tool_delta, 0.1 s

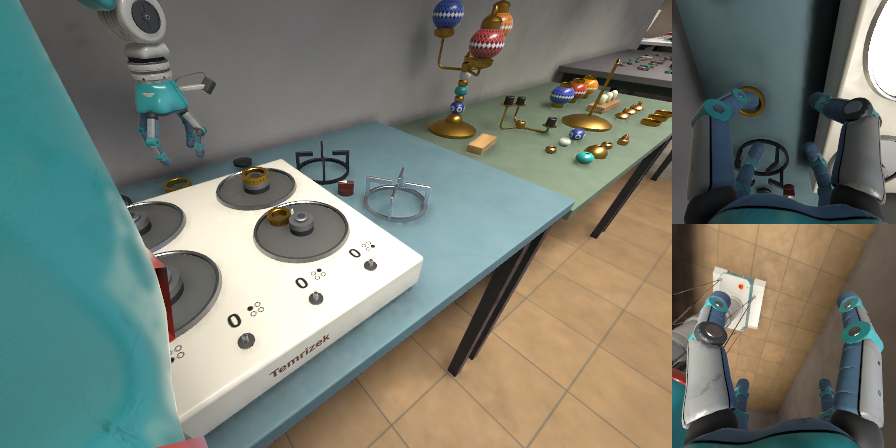R 407 -4 -235, 0 100 1, 15 1 -99, 126, tips 0 -73 123, 72 0 123, 0 72 123, -72 0 123. L -309 235 540, 0 100 -1, 99 0 -12, 71, tips 0 42 123, 42 0 123, 0 -42 123, -42 0 123. Base. Head 52 38. Camera 343, 0 61 79, 100 0 0

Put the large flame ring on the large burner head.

R500500500 L523460522500500500499t500500500i500500500m500500500r500500500 B500500500 E499500
